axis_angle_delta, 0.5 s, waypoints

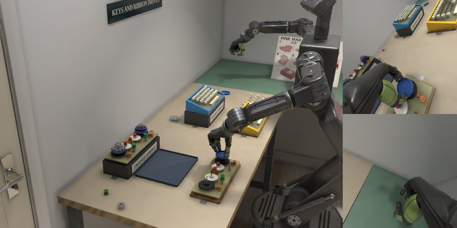R 522 -457 1000, 0 0 -100, 94 -33 1, 9, tips 17 30 106, 18 65 108, 6 43 74, -10 40 66, -22 39 59. L 305 591 901, -2 -3 -100, -82 58 0, 36, tips 14 -20 124, 24 -71 125, 6 -73 125, -10 -43 55, -22 -42 51. Base. Camera -46 1935 1687, 36 -84 -41, -92 -39 0

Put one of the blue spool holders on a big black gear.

right position: 0.0 0.0 0.0; rotation: 0.96 0.27 -0.02 0.1; gripper: 0.9; thumb: 0.0 0.0 0.0; index: 0.0 0.0 0.0; middle: 0.0 0.0 0.0; ring: 0.0 0.1 -0.1; little: 0.1 0.0 0.0
left position: 0.0 0.0 -0.8; gripper: 2.1; thumb: 0.3 -1.9 -0.4; index: -0.1 0.8 -0.2; middle: 0.0 0.9 -0.3; ring: 0.0 0.0 0.0; little: 0.0 0.0 0.0
base: 0.0 0.0 0.0
